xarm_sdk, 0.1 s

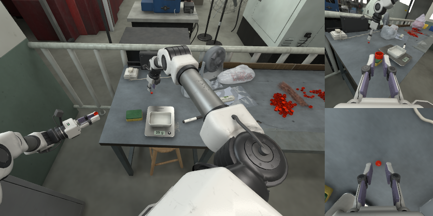R 705 -510 52, 24 0 -97, 0 -100 0, 30. L 637 -103 171, 0 -99 -14, -99 -2 14, 17. Camera 114 -55 744, 46 -43 -77, -68 -73 0
right.set_servo_cartesian([705.3, -509.9, 52.3, -180.0, -13.8, 0.1])
right.set_gripper_position(263)
left.set_servo_cartesian([637.0, -103.3, 170.7, 134.4, -78.7, -44.0])
left.set_gripper_position(150)

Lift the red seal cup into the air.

right.set_servo_cartesian([705.6, -509.1, 52.8, -180.0, -13.8, 0.1])
left.set_servo_cartesian([636.9, -103.1, 170.8, 134.4, -78.7, -44.0])
left.set_gripper_position(4)
